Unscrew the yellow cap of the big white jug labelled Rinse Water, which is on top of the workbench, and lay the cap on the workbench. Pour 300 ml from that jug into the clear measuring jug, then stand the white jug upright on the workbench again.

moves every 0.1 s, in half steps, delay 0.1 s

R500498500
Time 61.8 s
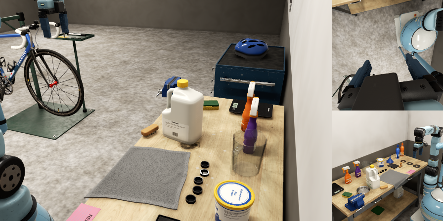C526 R394554539500600500465500406094e365516434

R510500499500504500500
R526504500500510500500
R550508498500520500500
R573514496500530500500
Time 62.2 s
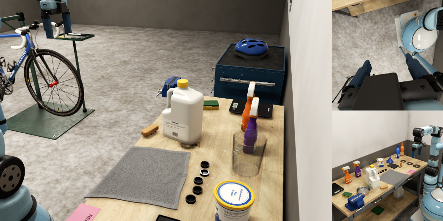C526 R398554539500600500460500408094e365516435

R595518495500538500500
R608522496500542500500
R614524495500544500500
R616524494500546500500
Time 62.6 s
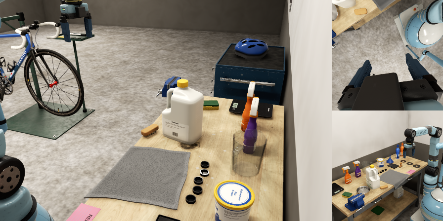C526 R418559538499600500436500423094e368516440

R616526494501546498500
R616528494499546497500
R615528493498546499500
R615530496500546500496
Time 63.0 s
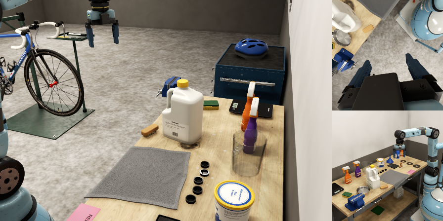C526 R443565537500600500414500450094e375517448

R616530494501546498500e545516553
R614530495501544498494
R611532495498544499500
R615534493498546499500
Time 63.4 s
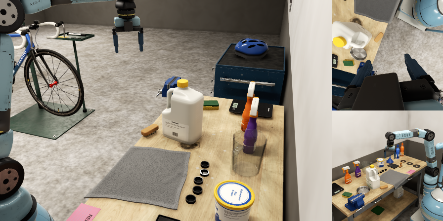C526 R468572536500600500402500481088e385521460

R614534495501546498500
R614534495501544498495
R614536495500544500500
R614538495500544500500
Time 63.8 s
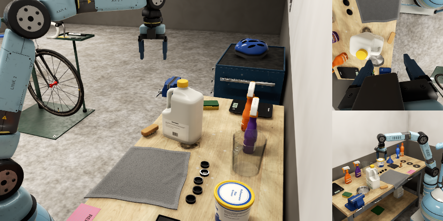C526 R492580535499600500401499515083e399528471

R605534494501542498500
R592532495499536497497
R570524496498528499500
R549516500500520500500
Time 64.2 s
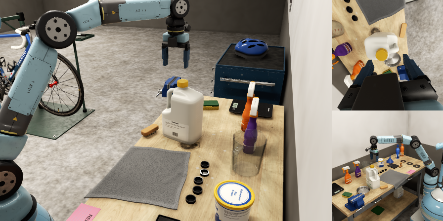C526 R514587534500600500409500542080e415538481

R529506499501512498500
R510502499
hold
R498496499500500500500
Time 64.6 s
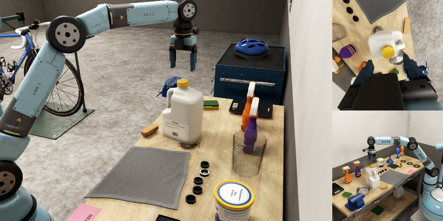C526 R519589534500600500413500549080e422543483

hold
R499498502500500500497
R499506502
R498518503500500500491
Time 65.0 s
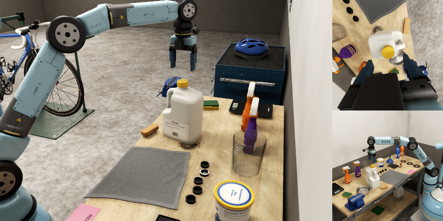C526 R519589534500600500413500549079e422543483

R498534503
R499550506500500500494
R500556504
R500552504500500500497
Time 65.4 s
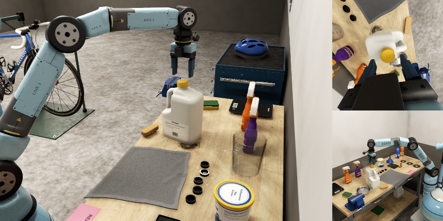C526 R519598535500600500413500549065e421543484

R499542502
R499534502
R498520499
hold
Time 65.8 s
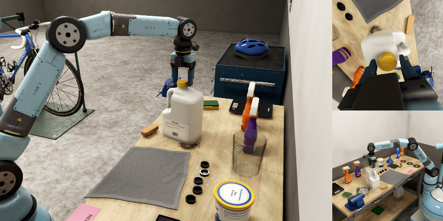C526 R520608535500600500413500549062e421543485

hold
R499496502500500500460
R500496500500500500460
R500498500500500500460
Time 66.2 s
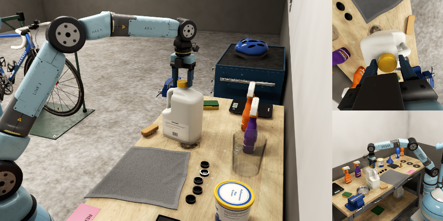C526 R519608535500600500413500549054e421543485

R498498499500500500460
R497498501500500500490
R497498501500500500490
R499498502500500500490
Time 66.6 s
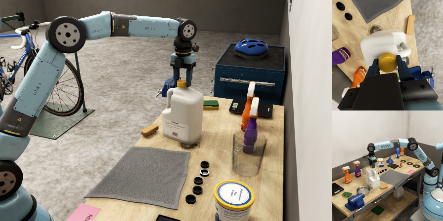C526 R520608535500600500413500549047e421543485

hold
hold
hold
hold
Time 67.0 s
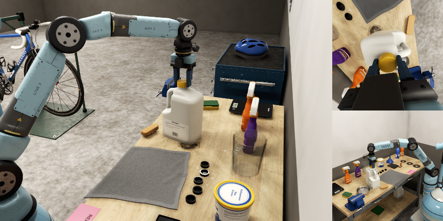C526 R520608535500600500413500549046e421543485

hold
R497504501
R497510501
R497516501
R499522502
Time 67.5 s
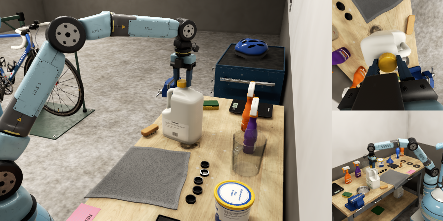C526 R520608535500600500413500549046e421543485

R499528502
R497532501500498500500
R497534501500490500500
R497536501500478500500
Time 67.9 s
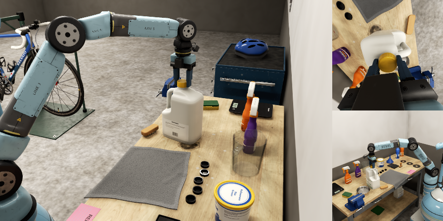C526 R520608535500600501413500548047e421543485

R498538499499460502500
R498538499498444503500
R500538500498430503500
R500536500497426501500
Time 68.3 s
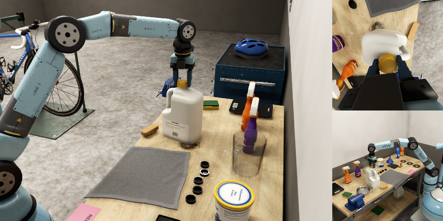C526 R519609535500600501402500521047e421542483

R500536500497448501500
R500536500497478501500
hold
hold
